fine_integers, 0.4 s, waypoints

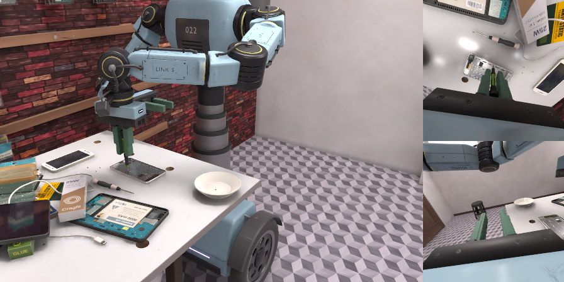R 325 69 119, -5 100 0, 100 5 -1, 28. L 540 129 75, 0 -1 -100, 22 -97 1, 14. Camera 1041 752 427, -75 -54 -39, -58 81 0
32468,6914,11904,-11732,-12223,-11628,2805,53989,12872,7471,31162,3542,-18,1424

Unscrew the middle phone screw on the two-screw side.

32447,6914,11876,-11724,-12220,-11630,2850,53785,13065,7272,27691,14850,-76,0
